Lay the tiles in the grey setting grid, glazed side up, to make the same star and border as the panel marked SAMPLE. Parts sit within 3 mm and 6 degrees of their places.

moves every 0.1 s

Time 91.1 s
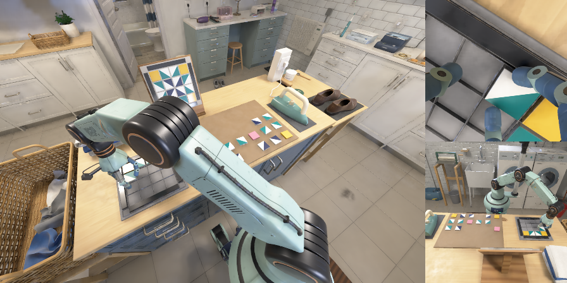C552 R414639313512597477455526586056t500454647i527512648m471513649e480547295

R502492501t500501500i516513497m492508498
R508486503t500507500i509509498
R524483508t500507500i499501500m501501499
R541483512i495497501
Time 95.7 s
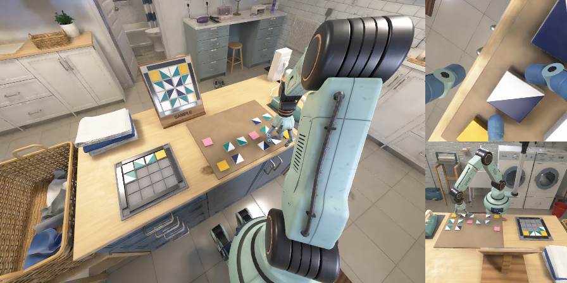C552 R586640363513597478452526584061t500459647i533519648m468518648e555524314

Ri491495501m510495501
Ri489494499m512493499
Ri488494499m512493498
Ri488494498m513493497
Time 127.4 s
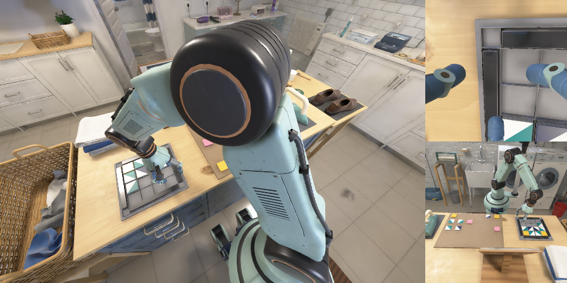C552 R463631317525597497404525510066t500459647i536520647m464521647e507520288

R563500517500527499500
R564500516500527500500
R564499516500526499500
R563499517500526499500
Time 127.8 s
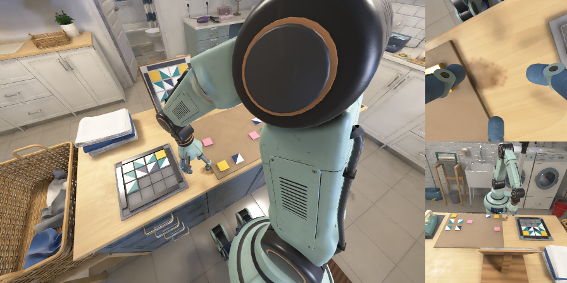C552 R491631324522597487416525548066t500459647i536520647m464521647e522514288

R564500517500526499500
R564500516500526499500
R564500516500526499500
R560502516500524499500
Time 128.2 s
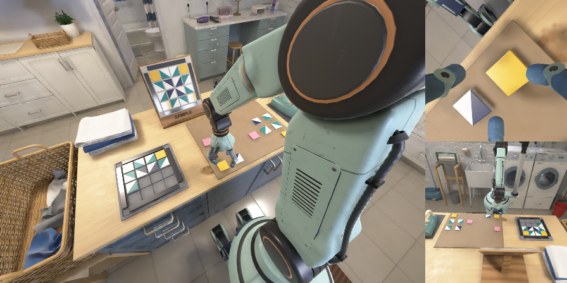C552 R515631330516597480437525574066t500459647i536520647m464521647e533510287

R553505514500522499500
R537508510500515498500
R521510505500508498500
R509507502
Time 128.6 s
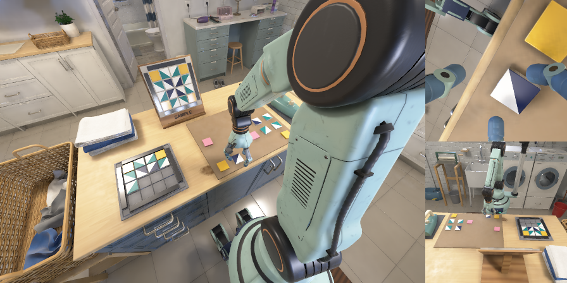C552 R533635334511596476458526587066t500459647i535520647m464521647e537511290

hold
hold
hold
R501507502
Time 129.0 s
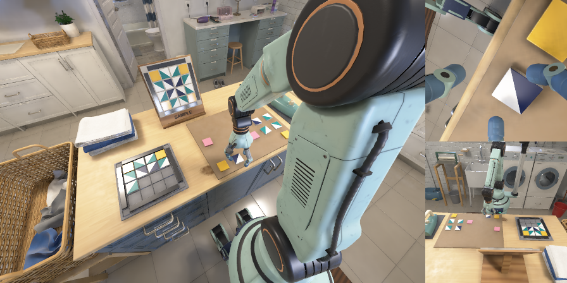C552 R533635334512596476458526587066t500459647i535520647m464521647e537511291

R501514502
R501512501
R500507500
R500503500
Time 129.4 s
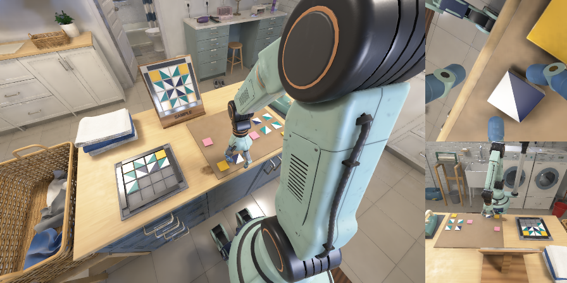C552 R533640334512596476458526587066t500459647i535520647m464521647e536513294

hold
hold
Ri491495501m510495501
Rm509495502
Ri490495501m509495501
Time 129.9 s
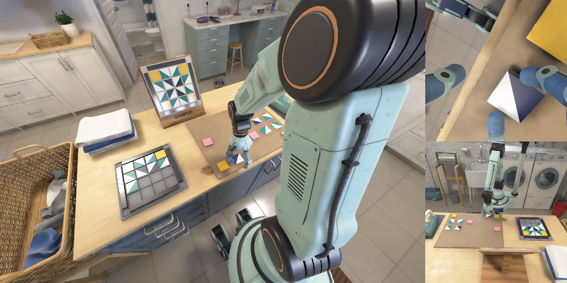C552 R533640334512596476458526587056t500459647i529516648m471517648e536513295

Ri489494500m511494500
Ri489494499m511493499
Ri488493498m512493498
Ri487494497m514494496
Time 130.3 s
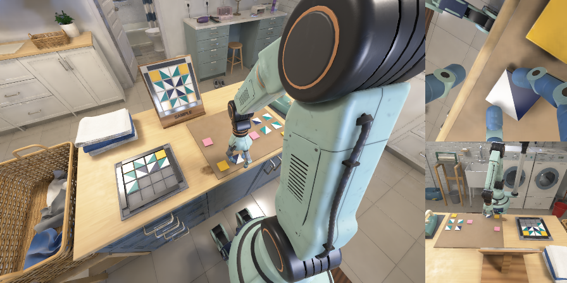C552 R533640334512597477458526587048t500459647i525511649m475511649e536513294

hold
Ri487498497m514498496
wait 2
R499494499
R494486498
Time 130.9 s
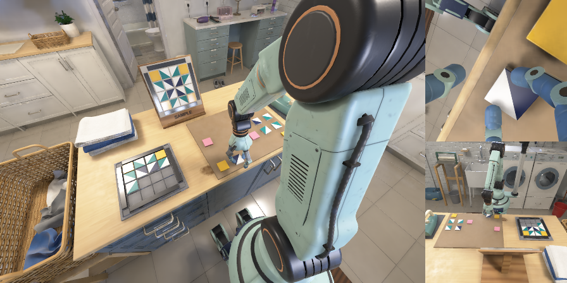C553 R533639334511596476458526587047t500459647i525511650m475511649e536513293

R478481495
R461481490
R450488487
R444495486500499501500
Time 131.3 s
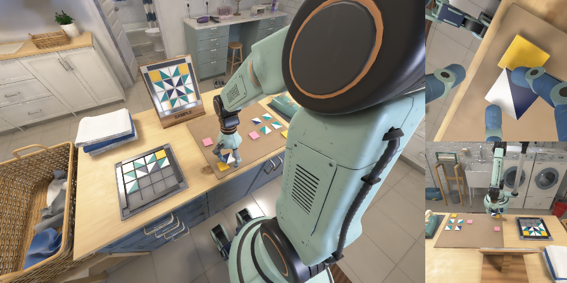C552 R518632330512597477458526587047t500459647i525511650m475511649e534511288

R441499485
R441501484
R441501484
R441500485
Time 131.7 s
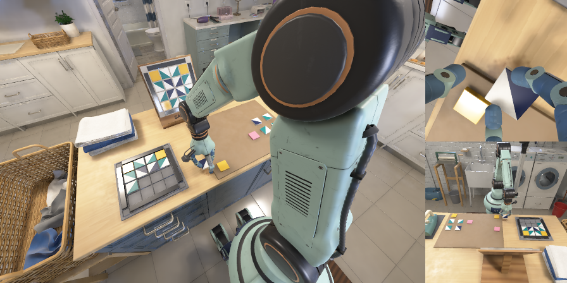C552 R492631324512597477457526586047t500459647i525511650m476511649e526513289

R441500485500499501500
R441501484
R441501484
R441501485499500501500
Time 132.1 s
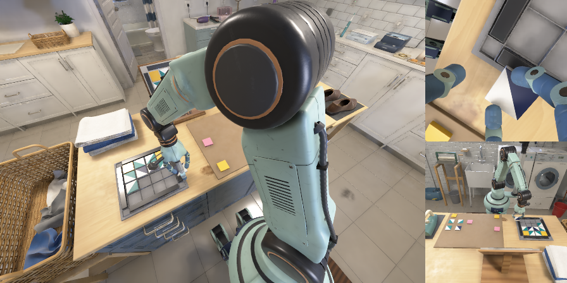C552 R470631318513597478456526586047t500459647i525511650m476511649e514518291

R441501485
R442501485
R444501485
R450502487500499501500
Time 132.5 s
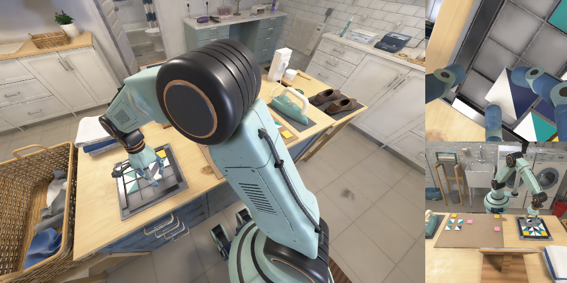C552 R441631311513596477456526586047t500459647i525511650m476511649e500527292

R465505491
R479508495
R491506498
hold
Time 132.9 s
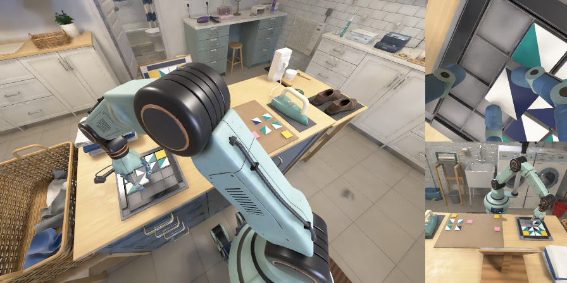C552 R431634308513596477455526585047t500459647i525511650m476511649e492532292

hold
R500500500500500501500
hold
hold
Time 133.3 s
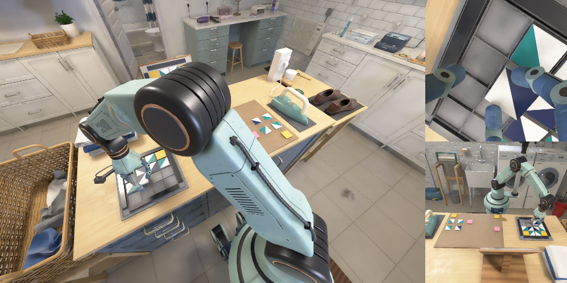C552 R430634308512597477454526585047t500459647i525511650m476511649e493532292

R500507500
R500513500
R500512500
R500509500
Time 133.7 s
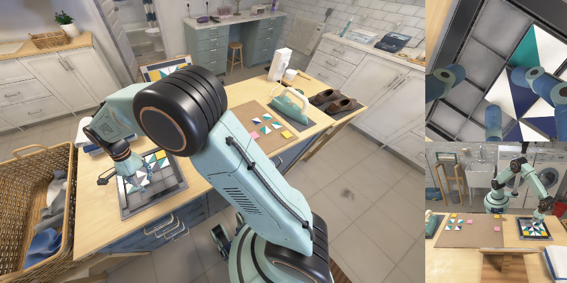C552 R430638308512597477454526585047t500459647i525511650m476511649e491533293

R501506500
R501503500
hold
hold
Ri493499498m507499498
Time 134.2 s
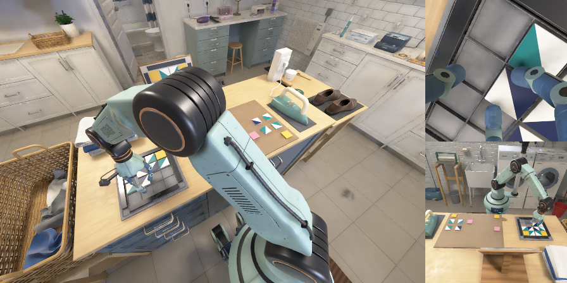C552 R431639308512597477454526585047t500459647i525511650m475511649e491534293

Ri499500500m500500501
Rt500498500i502501500m498501500
Rt500495500i504502500m496502500
R500499500t500489500i513509498m488508498
